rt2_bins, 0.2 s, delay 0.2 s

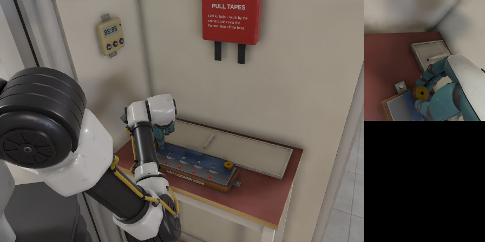R 479 -314 930, 0 0 -100, 100 3 0, 18, tips 12 30 124, 25 63 126, 6 63 125, -9 41 58, -21 40 52. Base. Camera -312 -335 1525, 84 -6 -54, -11 -99 -6

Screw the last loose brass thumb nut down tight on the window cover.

0 128 128 128 129 128 119 247 128 128 128 128 128 128 128 128 128 128 128 128 128 128 128 128 128 128
